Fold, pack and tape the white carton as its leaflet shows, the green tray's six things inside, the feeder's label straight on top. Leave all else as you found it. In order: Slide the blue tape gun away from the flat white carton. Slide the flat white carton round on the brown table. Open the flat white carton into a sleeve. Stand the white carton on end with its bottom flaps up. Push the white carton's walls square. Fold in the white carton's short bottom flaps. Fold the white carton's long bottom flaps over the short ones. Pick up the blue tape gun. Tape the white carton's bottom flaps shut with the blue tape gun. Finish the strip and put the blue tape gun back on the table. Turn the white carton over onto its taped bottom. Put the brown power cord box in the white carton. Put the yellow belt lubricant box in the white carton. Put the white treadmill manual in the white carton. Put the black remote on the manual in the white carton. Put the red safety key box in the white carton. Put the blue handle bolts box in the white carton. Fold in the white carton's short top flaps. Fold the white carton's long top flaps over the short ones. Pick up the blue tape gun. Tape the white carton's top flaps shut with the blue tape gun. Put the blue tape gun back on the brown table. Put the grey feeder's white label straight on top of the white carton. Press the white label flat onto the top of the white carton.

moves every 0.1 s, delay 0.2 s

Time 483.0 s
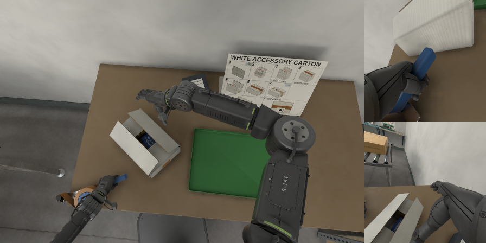C571 R472684323474593473428500570081t513469589i518610590m504611591r490611588l474605570e565631283 L424762265515599500497500400000t520444588i519445603m505473575r493479576l483469578e387679185

Lt509530511
Lt510535510i498515494m500502491r500502493
Lt513542504i499505498m500499494l504505493
Lt512536501i500502500r500499496
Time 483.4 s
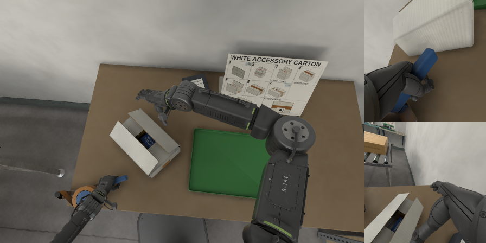C571 R472684323474593473428500570081t513469589i518610590m504611591r490611588l474605570e565631283 L424762265515599500497500400000t528465598i518454601m505476571r493480572l483472574e387679185

Lt513529498i500502501m500498496r500500495
Lt515518493i500504500r500500494
Lt516509492
Lt517503491
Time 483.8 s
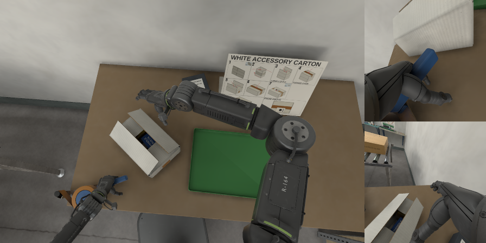C571 R472684323474593473428500570081t513469589i518610590m504611591r490611588l474605570e565631283 L424762265515599500497500400028t542505600i518454602m505476571r493480572l483472573e387679185

Lt515500492
hold
hold
Lt481483511i498514492m500499494r500499494l504503492
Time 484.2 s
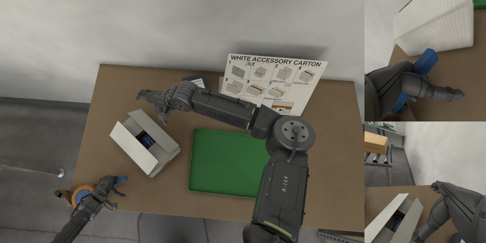C571 R472684323474593473428500570081t513469589i518610590m504611591r490611588l474605570e565631283 L424762265515599500497500400033t562511590i518454602m505476571r493480571l483472573e387679185

Lt478471514
Lt476461512i498512493
Lt478461504i498504498l504504493
Lt484459492m500497496
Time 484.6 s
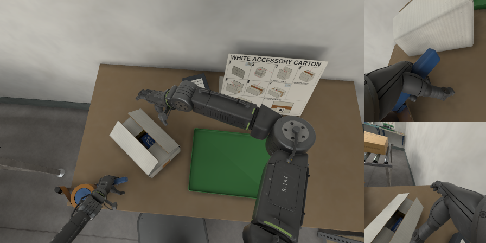C571 R472684323474593473428500570081t513469589i518610590m504611591r490611588l474605570e565631283 L424762265515599500497500400010t547492601i519462598m505478569r493480570l483472572e387679185

Lt490466486i499502500r501500495
Lt496473482
Lt494475473i500502499
Lt493473466i500504498r500500494
